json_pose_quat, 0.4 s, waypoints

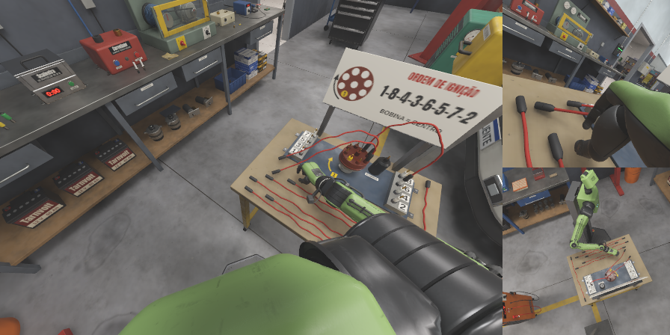R 418 -347 61, 37 4 -93, 92 -10 37, 9, tips 15 30 124, 15 65 125, 6 43 74, -10 40 66. Base. Head -18 56. Camera 118 -23 698, 53 -17 -83, -31 -95 0
{"arm": {"position": [0.418, -0.347, 0.061], "rotation": [0.112, 0.725, 0.661, 0.156], "gripper": 0.009, "thumb": [0.015, 0.030, 0.124], "index": [0.015, 0.065, 0.125], "middle": [0.006, 0.043, 0.074], "ring": [-0.010, 0.040, 0.066]}, "base": [0.000, 0.000, 0.000], "head": [-0.315, 0.977]}

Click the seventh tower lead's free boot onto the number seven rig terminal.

{"arm": {"rotation": [0.112, 0.726, 0.661, 0.155], "thumb": [0.015, 0.029, 0.124], "index": [0.015, 0.064, 0.125], "middle": [0.006, 0.044, 0.074]}, "base": [0.018, 0.001, 0.122]}
